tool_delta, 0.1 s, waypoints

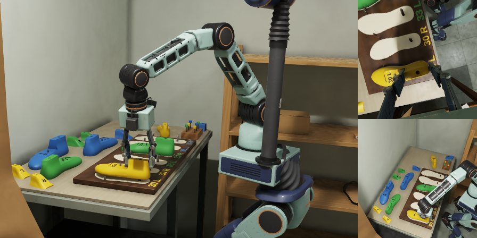R -111 404 1189, 5 98 20, 97 0 -26, 67. Base. Camera 507, 1 22 98, 100 -3 0

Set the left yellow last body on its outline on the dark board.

R497500513501500500490 B500500500
